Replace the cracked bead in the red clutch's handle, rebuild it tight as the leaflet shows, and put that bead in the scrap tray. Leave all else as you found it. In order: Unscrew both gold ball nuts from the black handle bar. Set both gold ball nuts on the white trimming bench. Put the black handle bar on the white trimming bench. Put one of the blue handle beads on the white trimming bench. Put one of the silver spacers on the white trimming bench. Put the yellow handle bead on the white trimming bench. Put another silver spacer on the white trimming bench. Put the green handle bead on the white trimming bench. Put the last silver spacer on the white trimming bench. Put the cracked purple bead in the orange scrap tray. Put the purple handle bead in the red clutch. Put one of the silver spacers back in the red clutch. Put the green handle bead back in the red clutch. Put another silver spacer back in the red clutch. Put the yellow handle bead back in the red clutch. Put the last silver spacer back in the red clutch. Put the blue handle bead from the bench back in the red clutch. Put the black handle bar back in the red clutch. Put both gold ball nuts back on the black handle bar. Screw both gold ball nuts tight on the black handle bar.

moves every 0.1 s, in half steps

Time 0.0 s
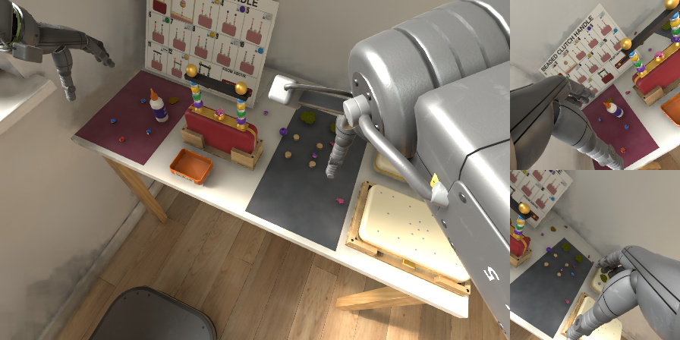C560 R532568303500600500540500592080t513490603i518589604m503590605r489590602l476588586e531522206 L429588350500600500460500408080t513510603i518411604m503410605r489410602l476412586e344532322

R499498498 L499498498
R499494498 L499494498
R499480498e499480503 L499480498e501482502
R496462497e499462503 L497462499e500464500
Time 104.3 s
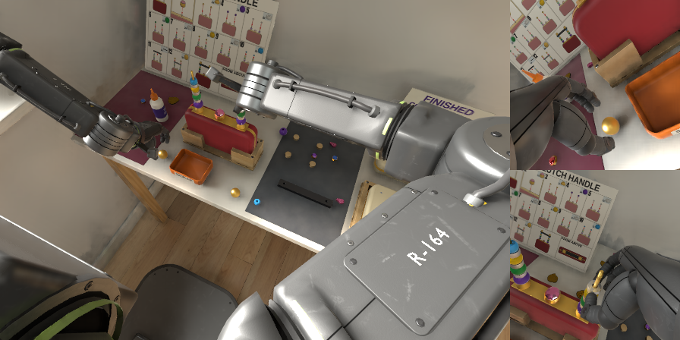C560 R497611359461591517542500591005t514525590i516550591m505537560r492534554l482533548e555549277 L442652356500600499475499403045t513489604i520432605m506432605r492466555l482467550e377564352

R499444498i501492496r500500498l501500498
R498440497m500500497r500500498
R502446495r500500498l500500498e503466494
R516470484e509478483
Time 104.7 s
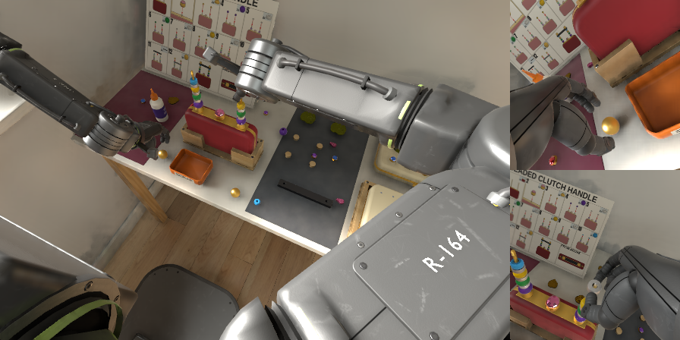C560 R497602359461591517542500591005t514526590i515550591m505537557r492533551l483533546e556544276 L442652356500600499475499403045t513489604i520432605m506432605r492466555l482467550e377564352

R529498470m500500498r500500498l500500498e520494466
R536540450e526522456
R535574435e528544448 Le503500501
R530594426m500501498r500501499l500501499e525554445
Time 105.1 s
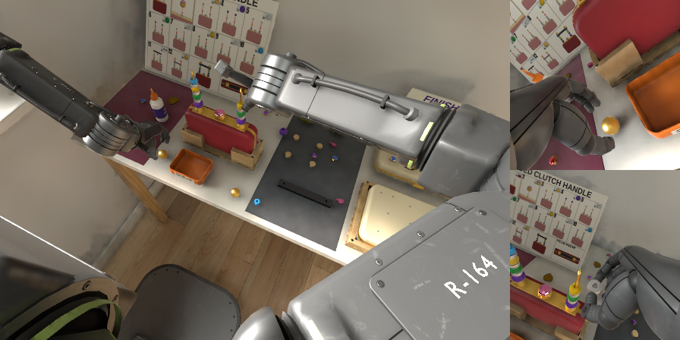C560 R503605352462591518542500591005t514526590i515550591m505537554r492533549l482533544e560546269 L442652356500600499475499403045t513489604i520432605m506432605r492466555l482467550e377564352

R528604423e523558442
R526604424e516560443
R528606423e513560440
R526606424r500501499l500501499e510558440
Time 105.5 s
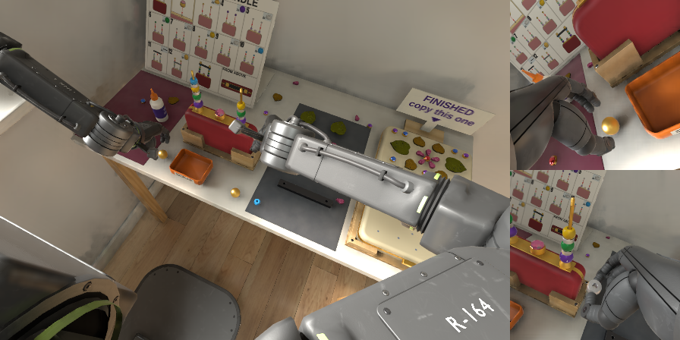C560 R508623339461591517542500591005t514526590i515550591m505538553r492534548l482534543e563556259 L442652356500600499475499403045t513489604i520432605m506432605r492466555l482467550e377564352

R528606423e506556440
R528606423e502552442
R529604424e498550446
R527604428r499501499e495548450
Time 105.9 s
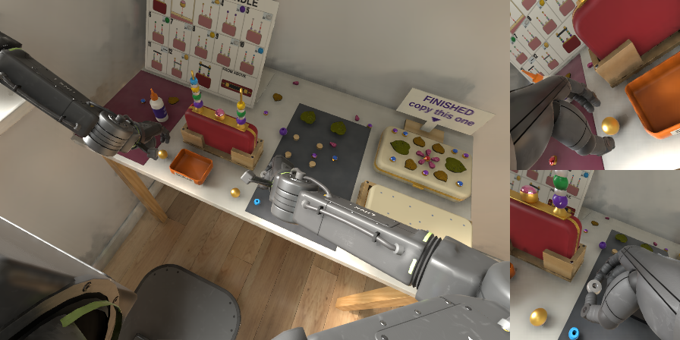C560 R512639328461591517542500591005t514526590i515550591m505538553r492535547l482535543e564565248 L442652355500600499475499403045t513489604i520432605m506432605r492466555l482467550e377564352

R523602435e491548459
R517592452
R509578470
R502558487
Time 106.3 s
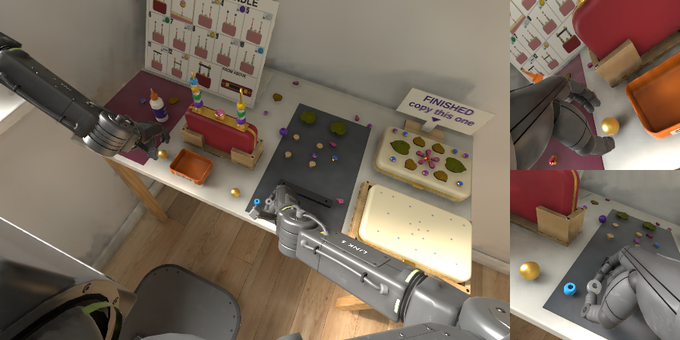C560 R516656318461591517542500591005t514526590i515550591m505538553r491536547l482535542e562573243 L442652355500600499475499403045t513489604i520432605m506432605r492466555l482467550e377564352

R500540496
R499520498
R499508498
hold
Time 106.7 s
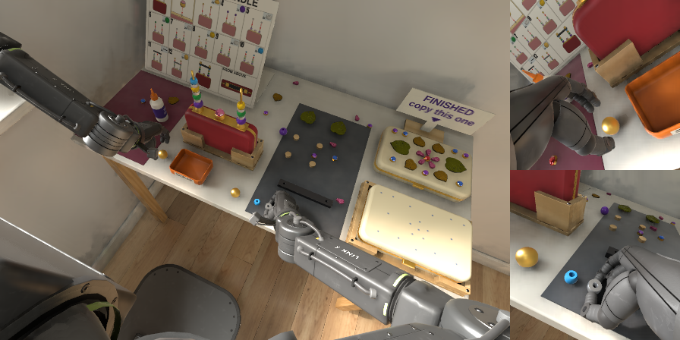C560 R516663317461591518542500591005t515526590i515550591m505538553r491536547l482535542e561577243 L442652355500600499475499403045t513489604i520432605m506432605r492466555l482467550e377564352

hold
Rt501506498i501494498
Rt500502499i500498499
Rt500499500i500501500
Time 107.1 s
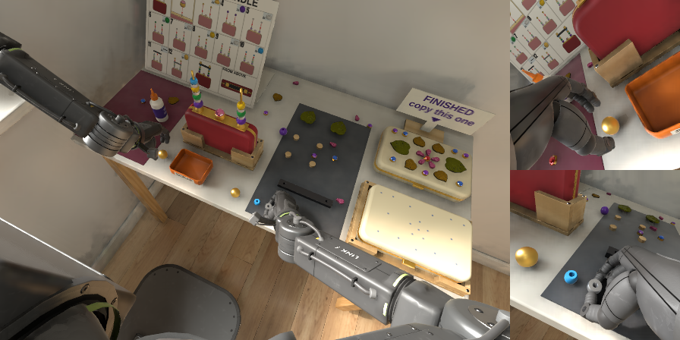C560 R516663317461591518542500591005t515526589i515550591m505538553r491536547l482535542e561577243 L442652355500600499475499403045t513489604i520432605m506432605r492466555l482467550e377564352

hold
Rt500497501i500502501
Rt499497501i499503501
Rt499493501i499508501m500500501r500499501l500499501
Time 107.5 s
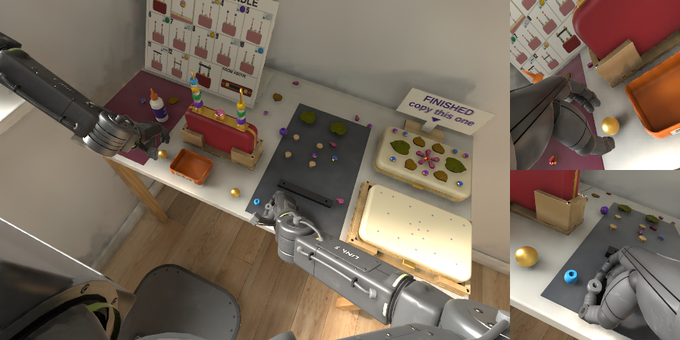C560 R516663317461591518542500591008t516524589i515552590m505538553r491536547l482535542e561577243 L442652355500600499475499403045t513489604i520432605m506432605r492466555l482467550e377564352

Rt498489503i498513501m500499505
Rt497488502i498514501m500498506r500500504l501498504
Rt497489501i498511501m500499506r500499503
Rt496491501i498507501m500500505r500499506l501499505
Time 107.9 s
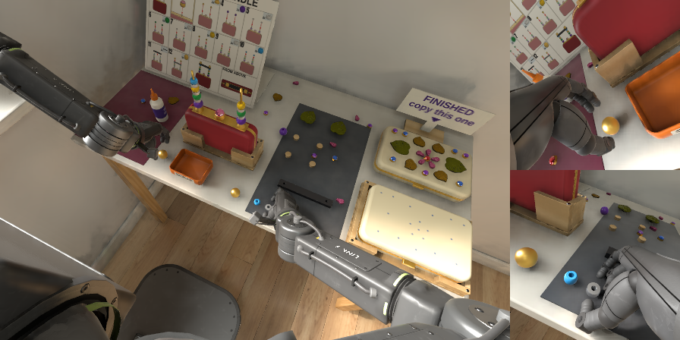C560 R516663317461591518542500591023t515515590i514564590m505536559r491534551l482533546e561577243 L442652355500600499475499403045t513489604i520432605m506432605r492466555l482467550e377564352

Rt498497500i500501501r500499505l500500504
Rt499503500i501495500m500500501r500500503l500500502
Rt499507499i501491499m500500497r500501498l500501498
R498502497t499509498i501490498m500500497r500500498
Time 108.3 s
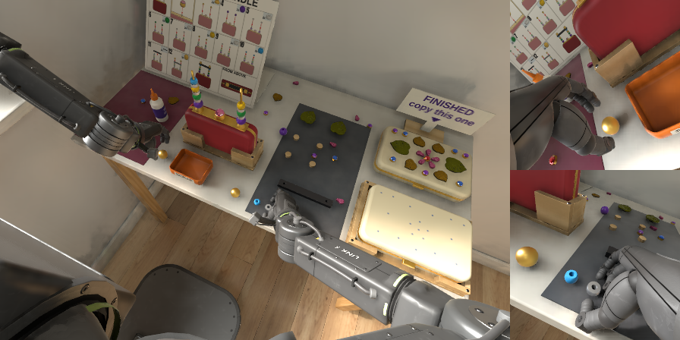C560 R516663317461591517542500591020t515516590i514561590m505536561r491534554l482533548e561577243 L442652355500600499475499403045t513489604i520432605m506432605r492466555l482467550e377564352

R498480501t499508499m500500497r500500498
R497454506t499498501i499505502m500500503r500499503l501499503
R491428525t499495502r500499503l501499503e513460516
R484412545r500500502l500499502e512454534
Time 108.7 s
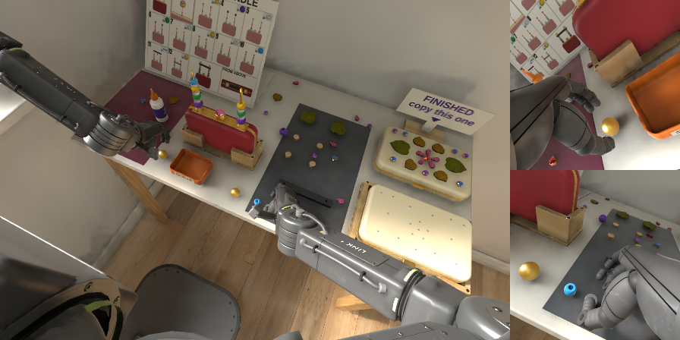C560 R516657318461591517542500591017t514519590i514560591m505536561r491533555l482533549e562573243 L442652356500600499475499403045t513489604i520432605m506432605r492466555l482467550e377564352

R479406564r500500501l500500501e508452552
R474404576500500500500e503454563
R472404582e498452567
R473402583e493452570
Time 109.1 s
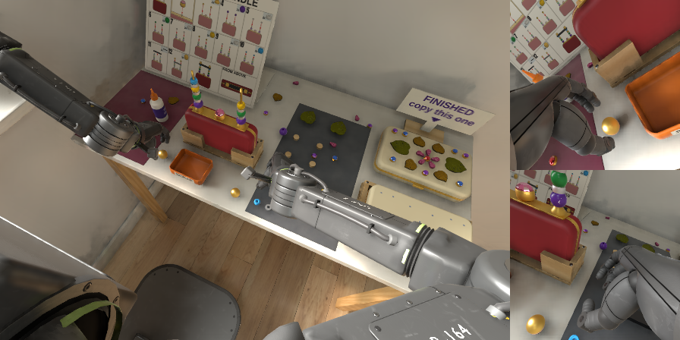C560 R511639333462591518542500591020t514517591i514562592m505536562r492533556l482533550e563565252 L442652356500600499475499403045t513489604i520432605m506432605r492466555l482467550e377564352

R473402583e492446568
R473402583e485446572
R473404583e483442569
R469408581e478448567
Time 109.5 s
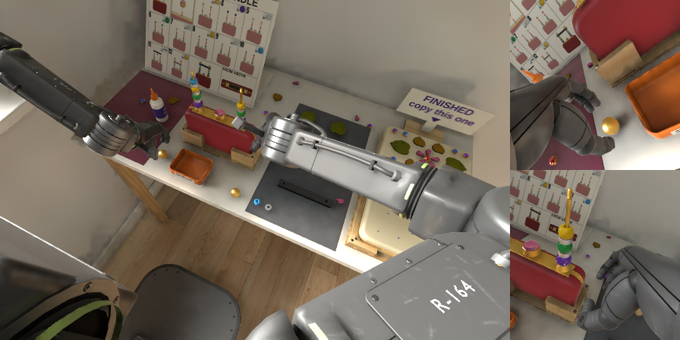C560 R508624345461591517542500591020t514517591i514562592m505536562r492533556l482533550e561556264 L442652355500600499475499403045t513489604i520432605m506432605r492466555l482467550e377564352

R464426570e472460566
R457448558e469474563
R453474542e472490552
R456492529e472502545
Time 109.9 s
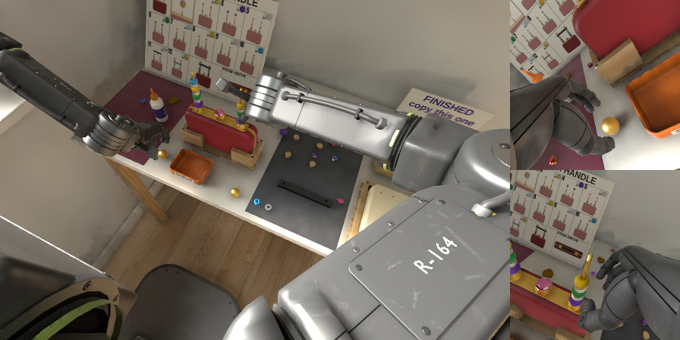C560 R500614357462591517542500591020t514517591i514562592m505536562r492533556l482533550e557550275 L442652356500600499475499403045t513489604i520432605m506432605r492466555l482467550e377564352

R469502515
hold
hold
hold
Rt500503500i500497500
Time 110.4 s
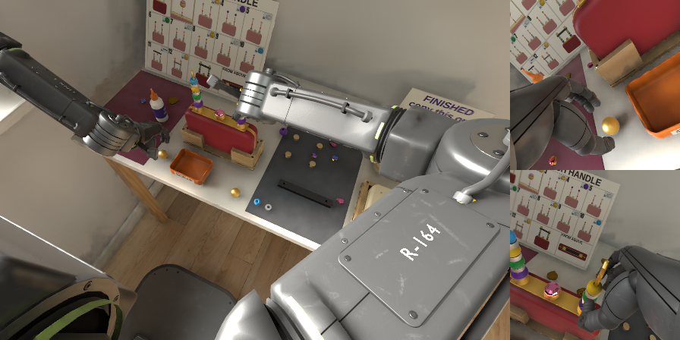C560 R497615359462591517542500591020t514517591i514562592m505536562r492533556l482533550e555551278 L442652356500600499475499403045t513489604i520432605m506432605r492466555l482467550e377564352

Rt501509500i501492500
Rt500506500i500497500
Rt500503499i500497499m500500499r500501499l500500499
R500498496t500499500i500496500m500500501r500501500l501500500
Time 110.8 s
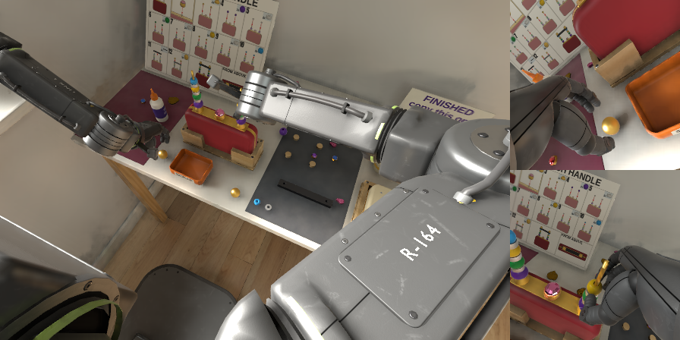C560 R497615359462591517542500591011t514523591i514557592m505536562r492533556l482533550e555551278 L442652356500600499475499403045t513489604i520432605m506432605r492466555l482467550e377564352

Rt501500500l501500500
Rt501502500i501496500m500500501l500500501
Rt500504500i500497500
Rt500504500i500499500
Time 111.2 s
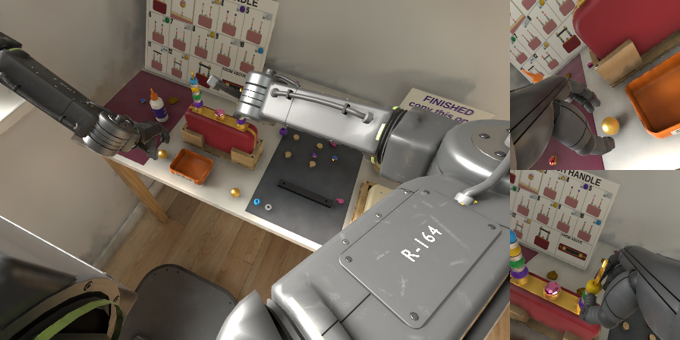C560 R497615359462591517542500591008t515524591i515553592m505536563r492534556l482533550e555551278 L442652356500600499475499403045t513489604i520432605m506432605r492466555l482467550e377564352

R499498498t500501499i500498499m500500499l500500499
R499488498t500504497i501494497m500500498r500500498l500500498
R499478498t501507496i502491495m500500497l501500498
R499462498m500500497r500500498l501500498
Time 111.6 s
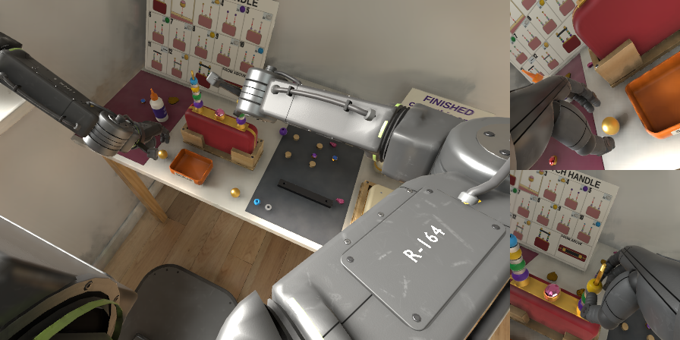C560 R497612359462591517542500591005t515526590i515551591m505536560r492534554l482533549e555550278 L442652356500600499475499403045t513489604i520432605m506432605r492466555l482467550e377564352

R499452498t501508498i501492497m500500497r500500498l501500498
R499444498m500500497r500500498
R499444498r500500498l500500498e503464496
R499444498t501507497m500500497r500500498l500500498e501464497
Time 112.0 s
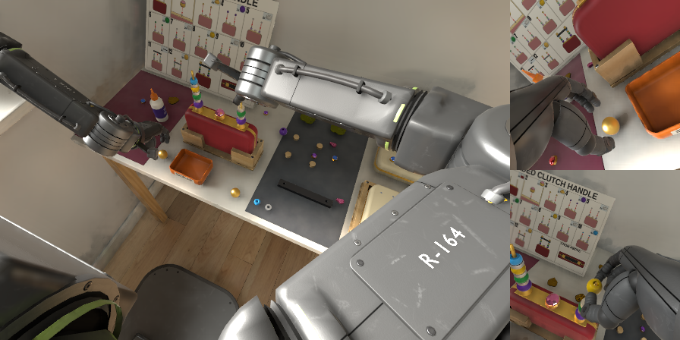C560 R497603359462591518542500591005t515526590i515551591m505536557r492534552l483533546e556545277 L442652356500600499475499403045t513489604i520432605m506432605r492466555l482467550e377564352

R502450495e502464495
R517472481m500500497r500500498l500500498
R533498465
R543540446
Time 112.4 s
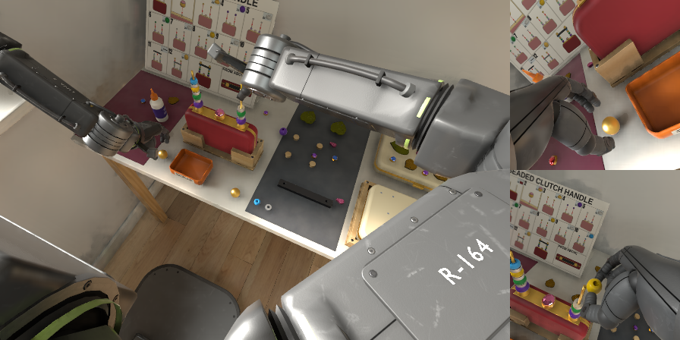C560 R501600356462591518542500591005t515526590i515551591m505536554r492534549l482533544e557541273 L442652356500600499475499403045t513489604i520432605m506432605r492466555l482467550e377564352

R545574432m500501499r500501498l500501499
R542596424
R540602420e525556434
R540604419e521552431
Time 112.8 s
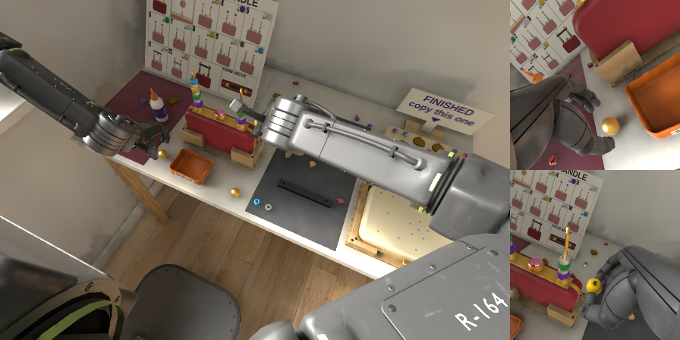C560 R508615343462591518542500591006t515526590i515551591m505537553r492535548l482534543e563550262 L442652356500600499475499403045t513489604i520432605m506432605r492466555l482467550e377564352

R540604419e515552432
R540606419e512550431
R540606419e508550432
R541606418e503548435
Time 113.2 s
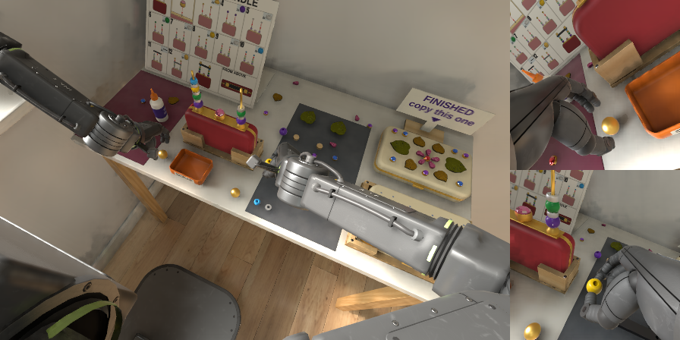C560 R515634329461591518542500591006t515526590i515551591m505537553r492535548l482534543e565559250 L442652355500600499475499403045t513489604i520432605m506432605r492466555l482467550e377564352

R540604419e499546436
R539602421e496544443
R535600428e492544452
R526594447e489544472
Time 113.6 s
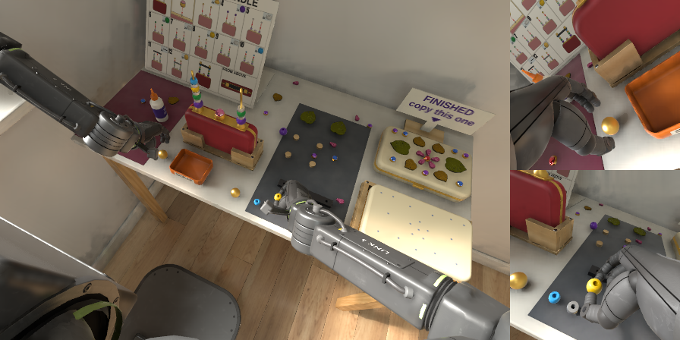C560 R522652317461591518542500591006t515526590i515551591m505537553r492535548l482534543e565567239 L442652355500600499475499403045t513489604i520432605m506432605r492466555l482467550e377564352

R514582467e487544489
R505562484e488538502
R501542493
R499522498
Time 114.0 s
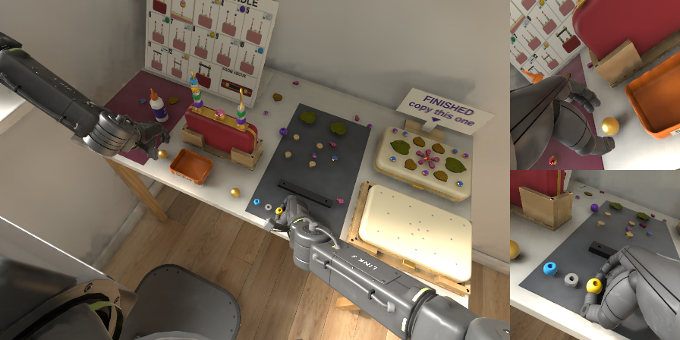C560 R523662314461591518542500591006t515526590i515551591m505537553r492535548l482534543e563573238 L442652356500600499475499403045t513489604i520432605m506432605r492466555l482467550e377564352

hold
hold
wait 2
Rt500504499i501496499
Rt500501500i500500501
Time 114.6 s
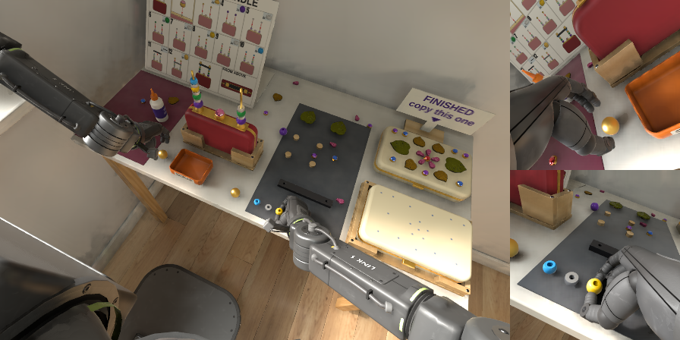C560 R523663314461591518542500591006t515525590i515551591m505537553r492535548l482534543e562574238 L442652355500600499475499403045t513489604i520432605m506432605r492466555l482467550e377564352

Rt500499500i500501500
Rt500498500i500502500
Rt500497500i500502500
Rt499497500i499503500
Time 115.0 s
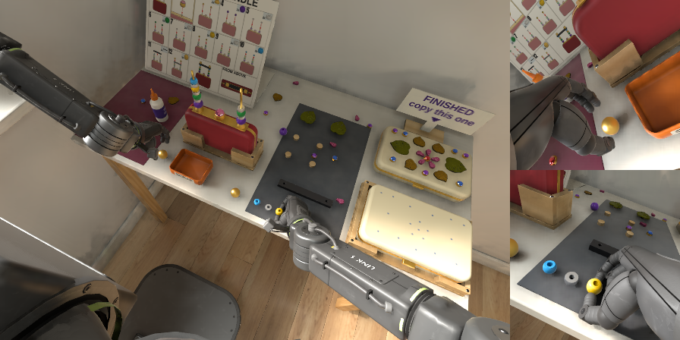C560 R523663314461591518542500591009t515523590i515553591m505537553r492535548l482534543e562574238 L442652355500600499475499403045t513489604i520432605m506432605r492466555l482467550e377564352

Rt498492501i498510500m500499503r500500502l500500502
Rt498491501i498511500m500500505r500499505l500499503
Rt498491501i499510501m500500506l500499502
Rt498493501i499506501m500500505r500500502l500499504
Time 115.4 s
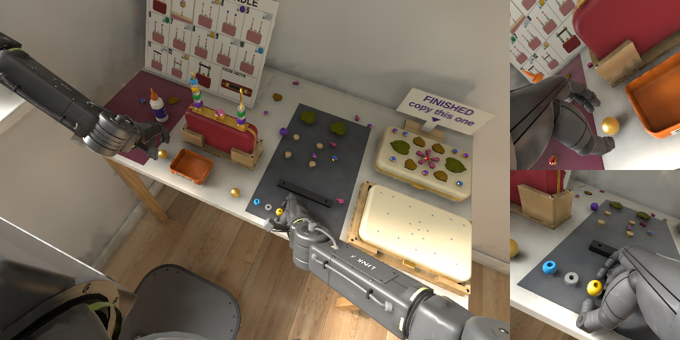C560 R523663314461591518542500591021t514516590i514563590m505537558r492534552l482533546e562574238 L442652355500600499475499403045t513489604i520432605m506432605r492466555l482467550e377564352

Rt498498501i499502501m500500505r500500504l500500504
Rt499501500i500498500m500500503r500500503
Rt500506499i501494499m500500499r499500500l501501500
Rt500509499i502491498m500500497r500500497l501500498
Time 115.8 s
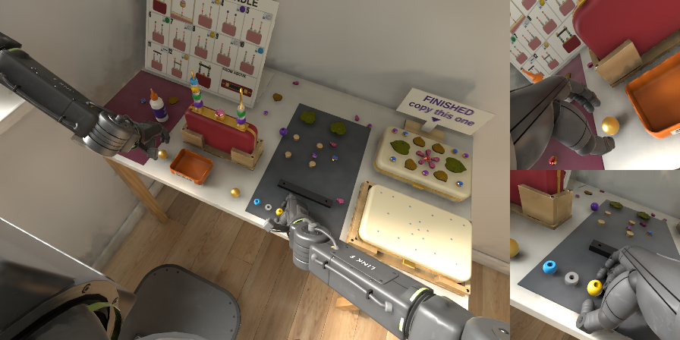C560 R523663314461591518542500591021t514516590i514561590m505537562r492534555l482533549e562574238 L442652355500600499475499403045t513489604i520432605m506432605r492466555l482467550e377564352

R497488499t500508499i501492498l501500498
R498464501t500507499i501494499m500500497r500500498l501500498
R491438517t499496501i499506502m500500503r500500502l500500502
R481420540
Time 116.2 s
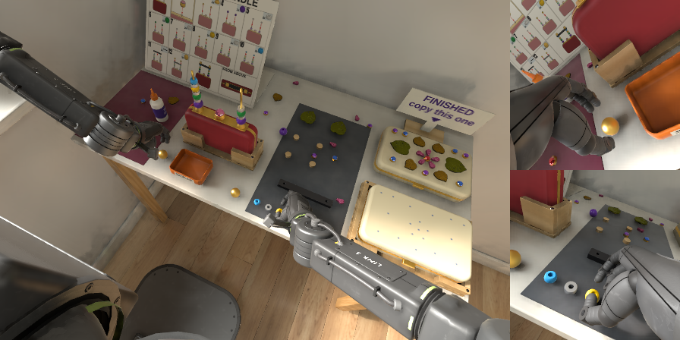C560 R523658314462591518542500591009t514523589i515555589m505537559r492534552l483533547e563571238 L442652356500600499475499403045t513489604i520432605m506432605r492466555l482467550e377564352

R470414562e508460548
R463412578r500500502e503462567
R459412587r500500501e499462576
R456410590e494460581
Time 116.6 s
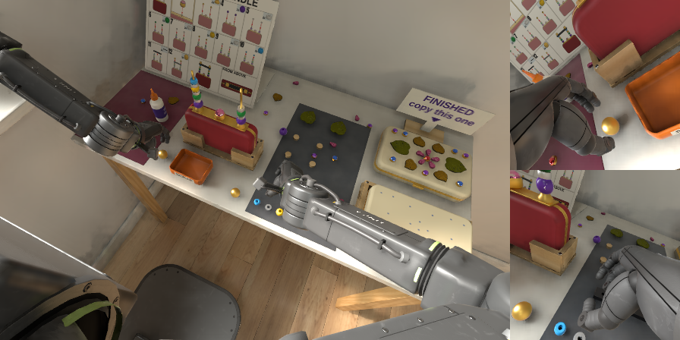C560 R517641329461591518542500591018t513518590i514561591m505537562r492534555l482533550e564565247 L442652356500600499475499403045t513489604i520432605m506432605r492466555l482467550e377564352

R455410589e489458584
R457410588e483458585
R457412588e479454585
R458412590e475452583
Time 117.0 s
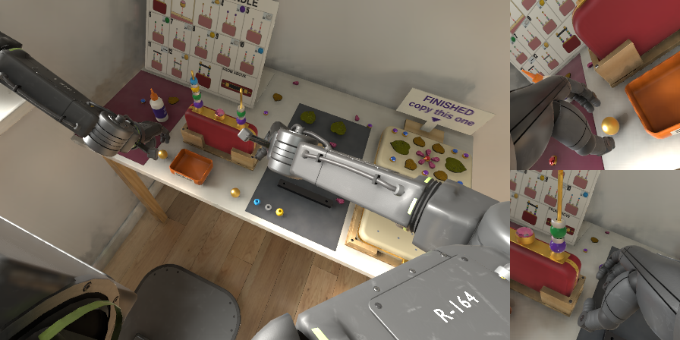C560 R510626344462591517542500591018t513518590i514561591m505537562r492534555l482533550e562557261 L442652355500600499475499403045t513489604i520432605m506432605r492466555l482467550e377564352

R454422583e472454577
R450440571e467466573
R448464554
R450486537
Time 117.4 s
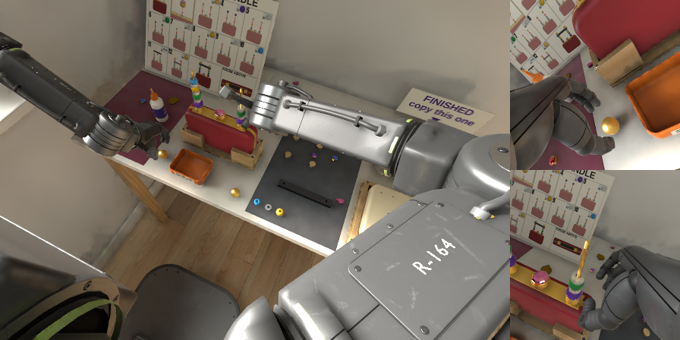C560 R501617357462591517542500591018t513518590i514561591m505537562r492534555l482533550e557551274 L442652356500600499475499403045t513489604i520432605m506432605r492466555l482467550e377564352

R459498521
hold
hold
R499500498
hold
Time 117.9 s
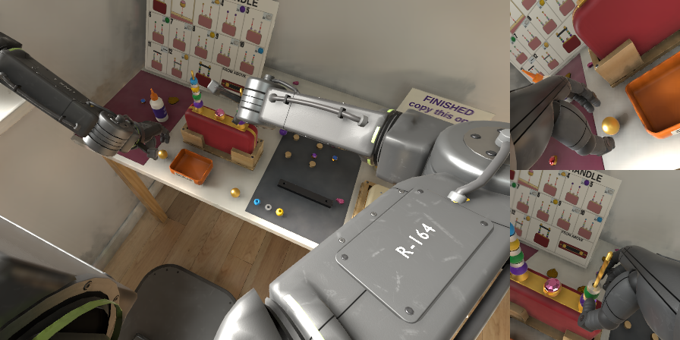C560 R497617359462591517542500591018t513518590i514561591m505537562r492534555l482533550e554552278 L442652356500600499475499403045t513489604i520432605m506432605r492466555l482467550e377564352

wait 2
R499498498t501502500i500498500
R500498500t501508501i501492501
Rt500507501i500495501
Rt500503499i500498499m500500499r500500499
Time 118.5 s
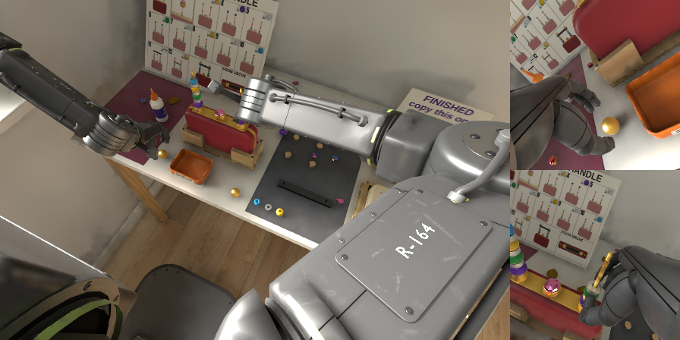C560 R497617359462591517542500591010t514523591i515556592m505537562r492534555l482533550e554552279 L442652356500600499475499403045t513489604i520432605m506432605r492466555l482467550e377564352

Rt500497500i500498500m500500501r499500500
Rt501500500i501495500r500500501
Rt500502500m500500501r500500501
Rt500504500
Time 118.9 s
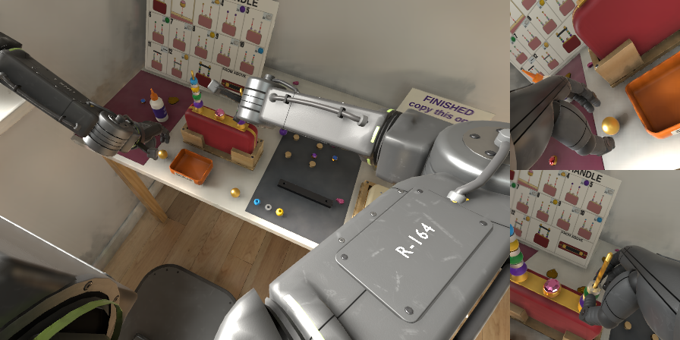C560 R497617359462591517542500591008t515524591i515552592m505537563r492534556l482533550e554552279 L442652356500600499475499403045t513489604i520432605m506432605r492466555l482467550e377564352

Ri500499500
R499498498t500502499i500497499m500500499r500500499
R499488498t501505497i501494497m500500497r500500497l500500498
R499476498t501507496i501491495
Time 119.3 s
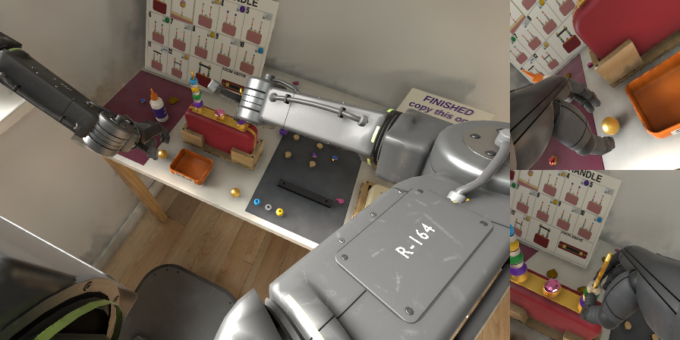C560 R497617359462591517542500591006t514525590i515551592m506537562r492534555l482533549e554552279 L442652356500600499475499403045t513489604i520432605m506432605r492466555l482467550e377564352

R498458497m500500497l501500498
R498444497t501508497m500500497r500500498l501500498e503462498
R498436497r500500498 L499498498
R499434498m500500497r500500498l500500498
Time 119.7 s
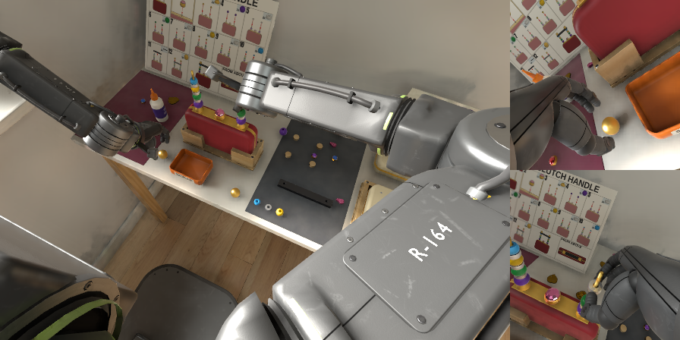C560 R497609359462591518542500591005t515526590i515550591m506537558r492534552l483533547e555546278 L442652356500600499475499403045t513489604i520432605m506432605r492466555l482467550e377564352

R499438498r500500498l500500498
R503444496
R516466484m500500498r500500498l500501498
R534492470e523492462
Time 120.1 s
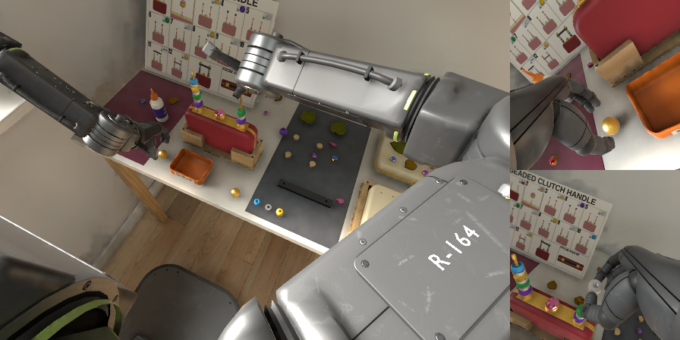C560 R498599358462591518542500591005t515526590i515550591m506537555r492533550l482533545e556541276 L442652356500600499475499403045t513489604i520432605m506432605r492466555l482467550e377564352

R545532450e532514446
R549562436m500501498r500501499l500501499e533534440
R548584425e533548431
R547590424e527550433
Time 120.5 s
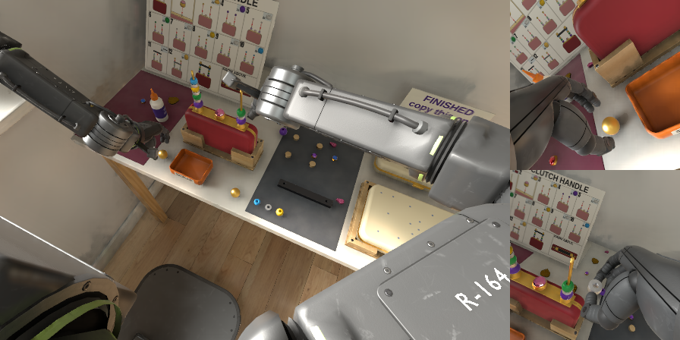C560 R506608349462591518542500591005t515526590i515550591m506538553r492534548l482535543e561546266 L442652356500600499475499403045t513489604i520432605m506432605r492466555l482467550e377564352

R546592422e523550430
R547592424r499501499e521546427
R546592422e515546428
R548592421e510544428
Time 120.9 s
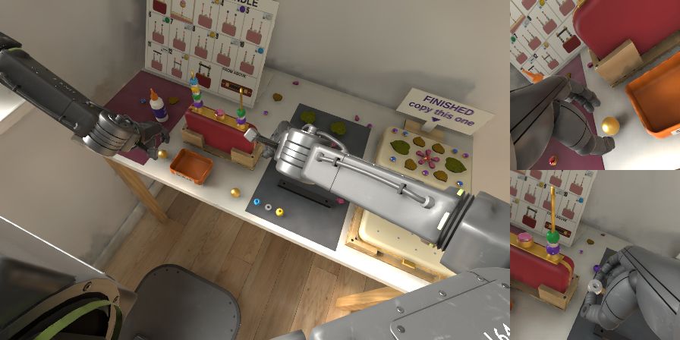C560 R514624336461591518542500591005t515526590i515550591m506538553r491535547l482535543e565554253 L442652356500600499475499403045t513489604i520432605m506432605r492466555l482467550e377564352

R548592421e507540430
R549592423e503538435
R547592424e499538436
R545592425e497534445
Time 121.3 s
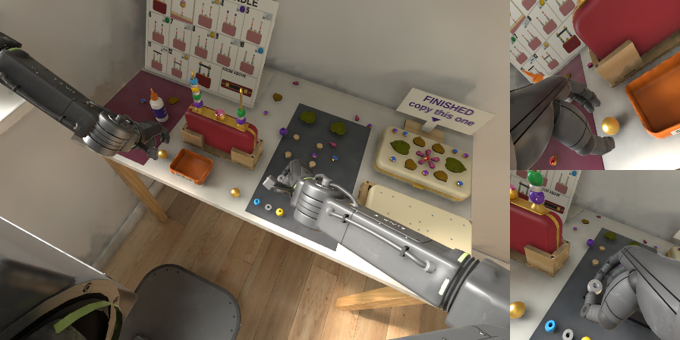C560 R522640323461591518542500591005t515526590i515550591m506538553r491535547l482535543e566561241 L442652356500600499475499403045t513489604i520432605m506432605r492466555l482467550e377564352

R543590428e493536451
R539588435e491536459
R527582453e489540476
R514572472e487542493
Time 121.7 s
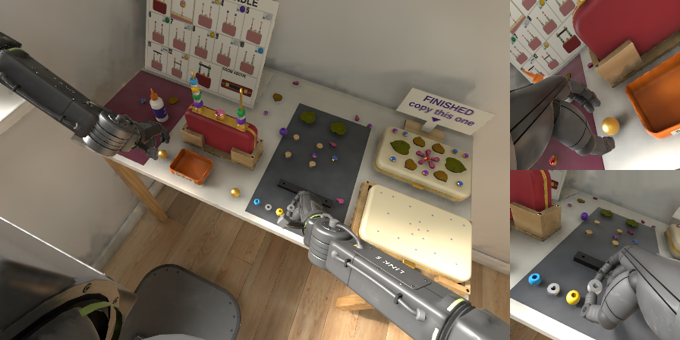C560 R529653313461590518542500591005t515526590i515550591m506538553r491535547l482535543e565567233 L442652356500600499475499403045t513489604i520432605m506432605r492466555l482467550e377564352

R503554489e490534506
R500536496
R499520498
hold
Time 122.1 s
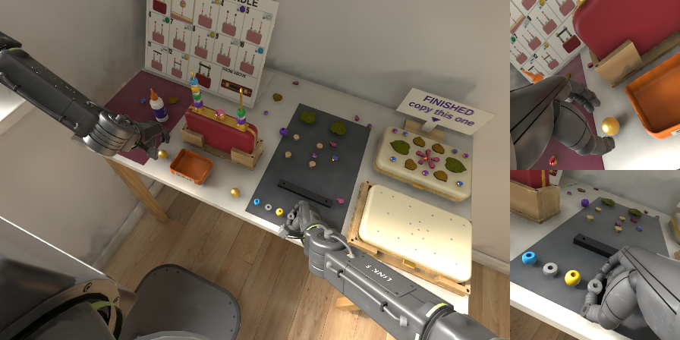C560 R530663311461590518542500591005t515526589i515550590m506538553r491535547l482535543e563572234 L442652356500600499475499403045t513489604i520432605m506432605r492466555l482467550e377564352

R499504498
hold
hold
Rt500503499i501496499
Rt499500500i500499500
